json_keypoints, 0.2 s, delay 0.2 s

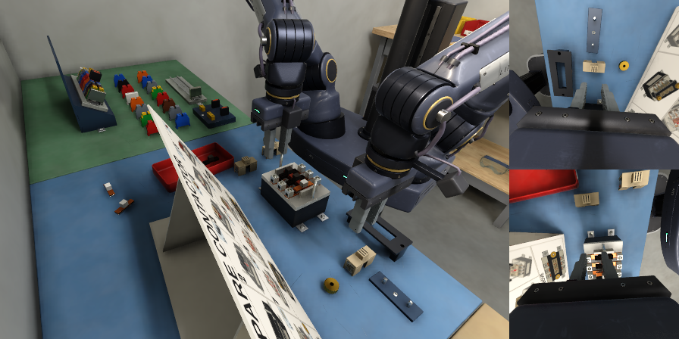R 431 -6 126, 0 -1 -100, -99 16 0, 27. L 447 224 107, 0 -1 -100, 99 -16 0, 27. Camera 834 342 479, -55 -56 -61, -74 67 5
{"right": {"points": [431.4, -5.2, 246.0, 454.7, -9.8, 126.0, 408.3, -2.3, 125.9]}, "left": {"points": [446.8, 224.5, 227.1, 470.0, 220.0, 107.1, 423.7, 227.7, 107.1]}}

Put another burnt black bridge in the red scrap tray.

{"right": {"points": [418.3, 48.7, 240.7, 441.7, 44.8, 120.7, 395.3, 52.5, 120.7]}, "left": {"points": [447.6, 234.4, 227.2, 471.0, 230.4, 107.2, 424.6, 237.9, 107.2]}}
